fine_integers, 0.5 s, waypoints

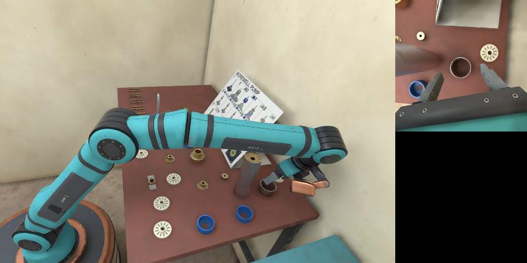R 913 29 89, -19 33 -93, 87 50 0, 80. Camera 559 -475 624, 9 81 -58, 99 -4 11
91309,2859,8874,-13987,-24210,-2750,7997

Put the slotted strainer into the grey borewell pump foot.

90522,3333,3542,-13992,-24194,-2735,7997
